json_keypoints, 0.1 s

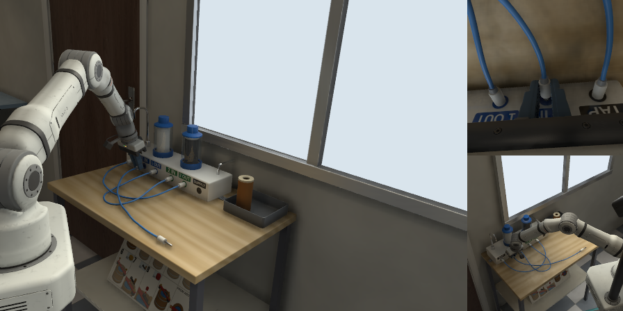R 456 621 40, 30 13 -95, -42 91 -1, 14. Camera 134 -813 616, 43 84 -33, 90 -43 8
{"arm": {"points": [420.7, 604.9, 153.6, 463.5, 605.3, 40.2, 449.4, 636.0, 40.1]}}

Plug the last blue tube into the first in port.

{"arm": {"points": [430.4, 608.7, 152.8, 474.2, 617.3, 40.9, 465.7, 635.8, 40.9]}}
